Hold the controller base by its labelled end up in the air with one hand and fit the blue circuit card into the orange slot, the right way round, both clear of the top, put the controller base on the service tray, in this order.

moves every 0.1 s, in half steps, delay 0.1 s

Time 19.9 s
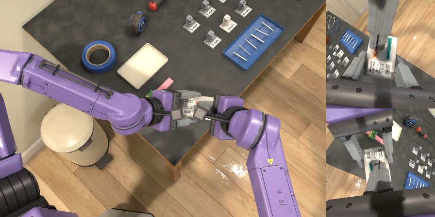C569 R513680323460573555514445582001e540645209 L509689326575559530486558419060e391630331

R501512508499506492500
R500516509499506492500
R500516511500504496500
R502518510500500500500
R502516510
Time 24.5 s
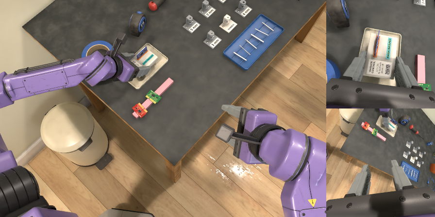C569 R523656305465575556514445582045e544631192 L468715375545575548573500431060e363673324

L499508498
hold
hold
hold
L500500500500500500510
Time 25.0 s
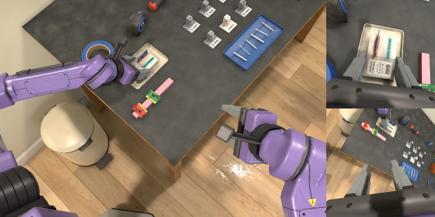C569 R523656305465575556514445582045e544631192 L468718374545575548573500431060e363673324

L500500500500500500508
hold
hold
L498490496
L494476492
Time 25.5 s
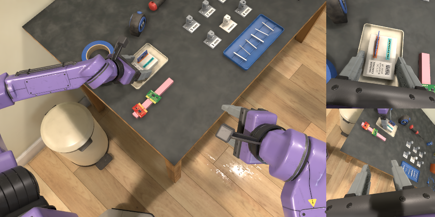C569 R523656305465575556514445582045e544631192 L468718375545575548573500431068e363673324

L487458486
L483444481
L479432477500500500517
L474424472
L473422468
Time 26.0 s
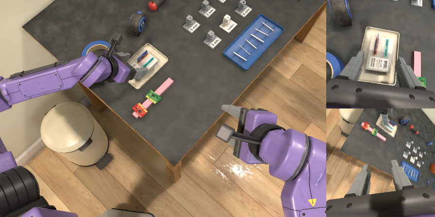C569 R523656305465575556514445582045e544631192 L465709371545575548573500431073e360677321

L474426470
L478438475
L482450480
L487466486
L494480492
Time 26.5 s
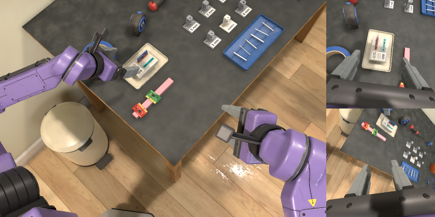C569 R523656305465575556514445582045e544631192 L459693365545575548573500431085e358680318

hold
hold
hold
hold
hold
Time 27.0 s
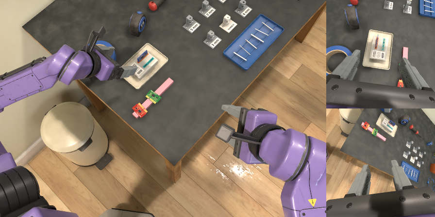C569 R523656305465575556514445582045e544631192 L459691364545575548573500431085e358679318

hold
hold
hold
hold
hold
